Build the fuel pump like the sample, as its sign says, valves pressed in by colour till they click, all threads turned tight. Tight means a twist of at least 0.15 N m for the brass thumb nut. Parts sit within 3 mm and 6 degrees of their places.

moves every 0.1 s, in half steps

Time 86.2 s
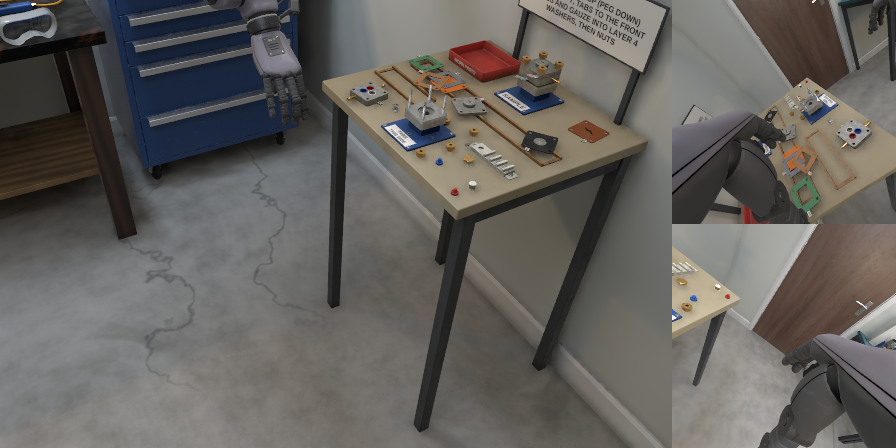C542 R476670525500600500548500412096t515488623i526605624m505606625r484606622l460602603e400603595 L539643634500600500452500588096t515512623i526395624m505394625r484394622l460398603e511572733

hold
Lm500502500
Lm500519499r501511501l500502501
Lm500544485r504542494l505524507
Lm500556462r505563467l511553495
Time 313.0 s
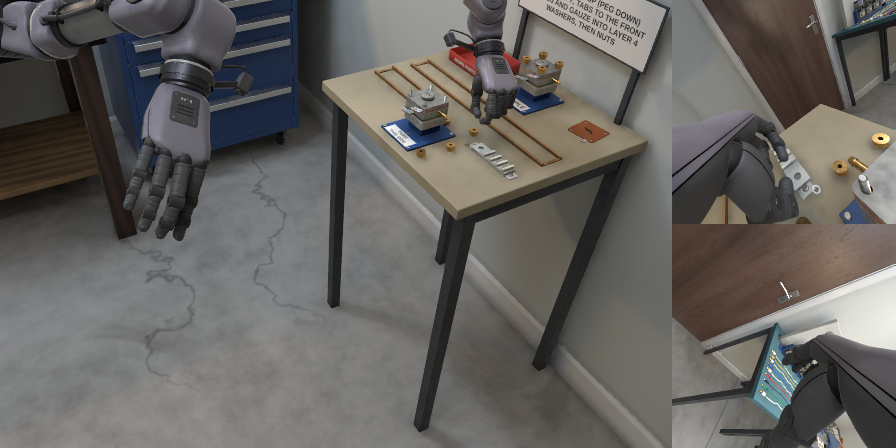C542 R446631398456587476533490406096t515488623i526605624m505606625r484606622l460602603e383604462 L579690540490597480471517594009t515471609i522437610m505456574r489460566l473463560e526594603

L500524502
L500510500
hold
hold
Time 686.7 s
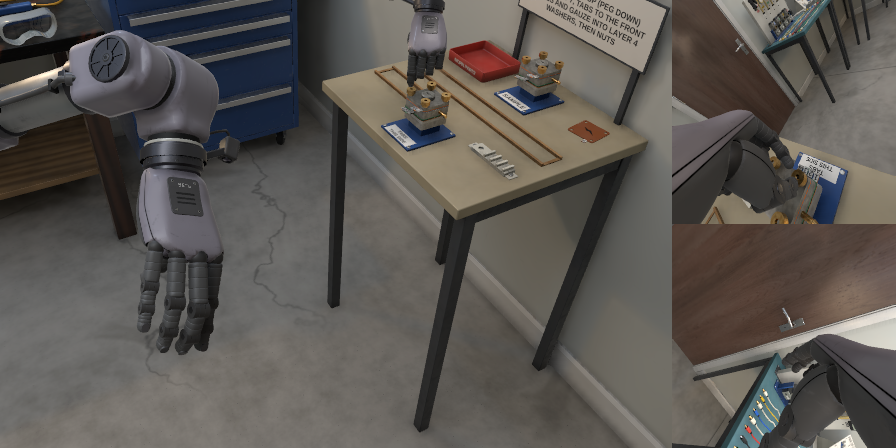C542 R456631356464587466556490418096t515488623i526605624m505606625r484606622l460602603e378603402 L543673556500600500511500599002t516466623i521442624m505457573r489460565l473462559e492569593

L500490500r500500501l500500501
L500482500
L501466494
L499452486
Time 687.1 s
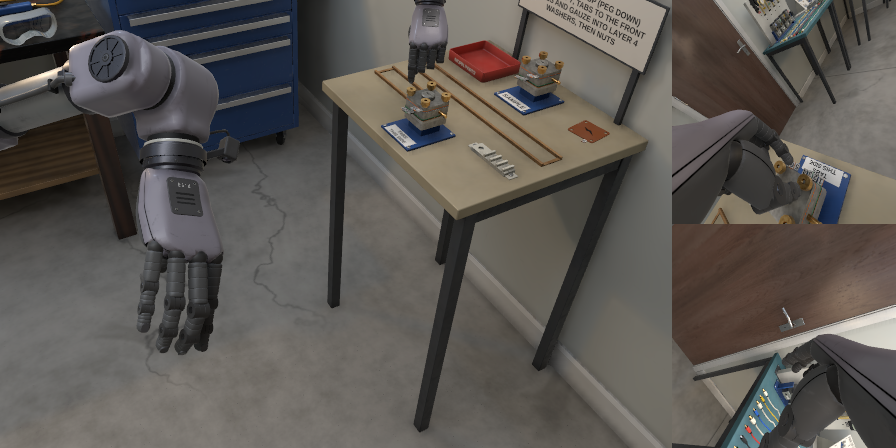C542 R456631356464587466556490418096t515488623i526605624m505606625r484606622l460602603e378603402 L543668555500600500511500599011t515472625i522435626m505457575r489460566l473462560e494564596

L497442462
L493442438
L494460448
L496486480
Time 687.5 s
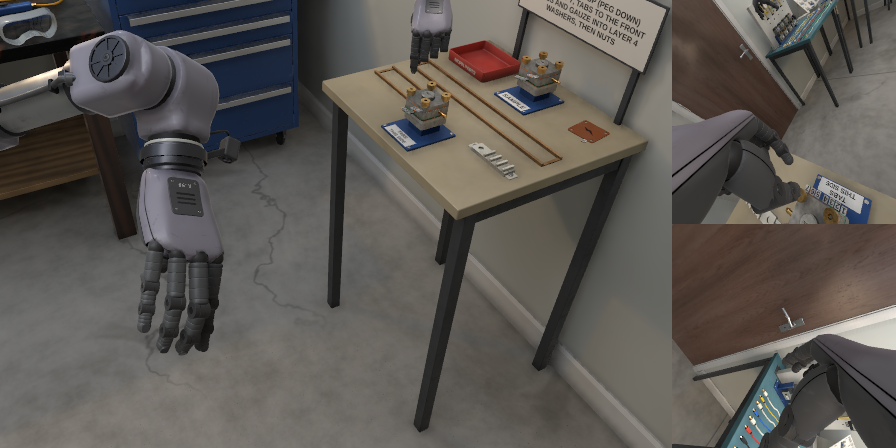C542 R456631356464587466556490418096t515488623i526605624m505606625r484606622l460602603e378603402 L542658546500600500511500599011t515472625i522435626m505457575r489460566l473462560e504548598

hold
hold
L500478472
L496458446t500504500i500496500
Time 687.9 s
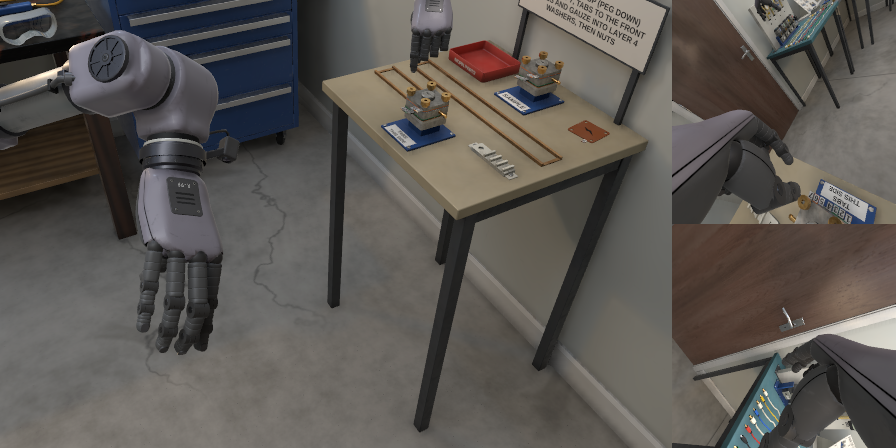C542 R456631356464587466556490418096t515488623i526605624m505606625r484606622l460602603e378603402 L542655542500600500511500599011t515472625i522435626m505457575r489460566l473462560e506546597

L496460448t500507500i501493500
L495476468t500510500i501490500
L497490486t500511500i501489500
L498496494t500512500i501489500
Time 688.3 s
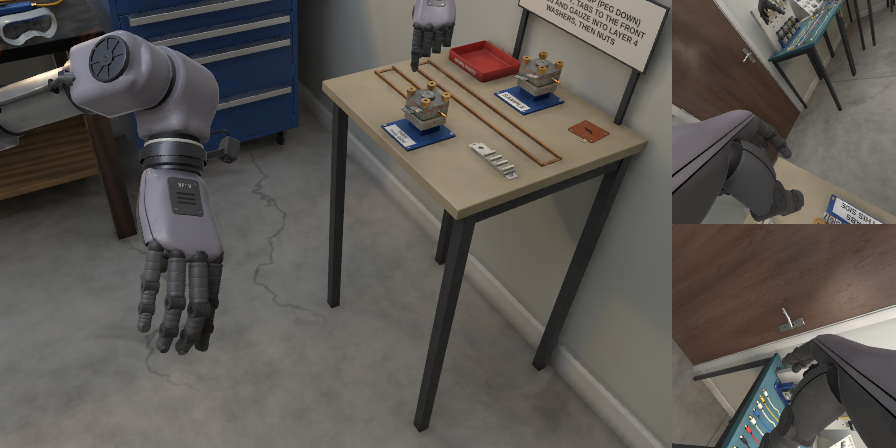C542 R456631356464587466556490418096t515488623i526605624m505606625r484606622l460602603e378603402 L541650536500600500511500599025t515481625i523425626m505457575r489460566l473462560e514536594

Lt500512500i501489500
L500500500t500511500i501490500
hold
hold
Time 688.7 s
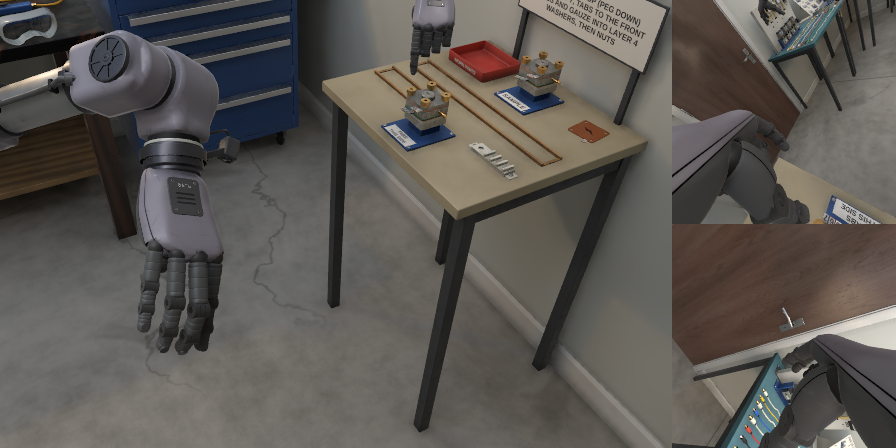C542 R456631356464587466556490418096t515488623i526605624m505606625r484606622l460602603e378603402 L541650536500600500511500599045t515494625i524413626m505457575r489460566l473462560e515536594

hold
hold
hold
hold
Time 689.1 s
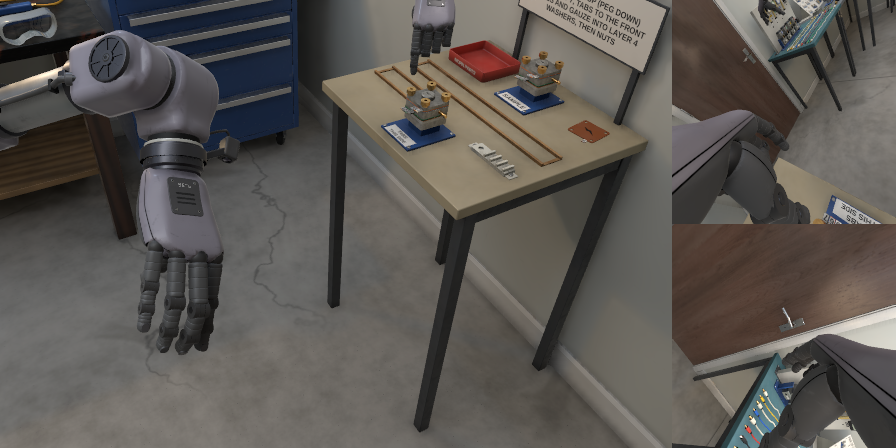C542 R456631356464587466556490418096t515488623i526605624m505606625r484606622l460602603e378603402 L541650536500600500511500599047t515496625i524412626m505457575r489460566l473462560e515536594

hold
hold
hold
hold
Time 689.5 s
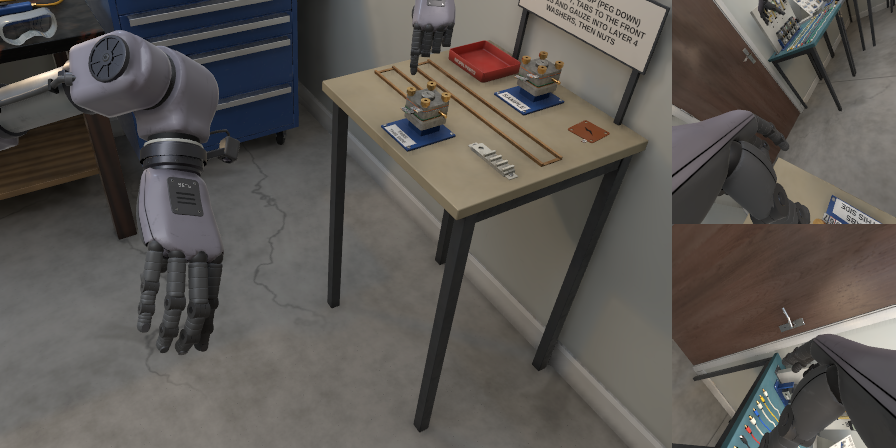C542 R456631356464587466556490418096t515488623i526605624m505606625r484606622l460602603e378603402 L541650536500600500511500599047t515496625i524412626m505457575r489460566l473462560e515536594

done
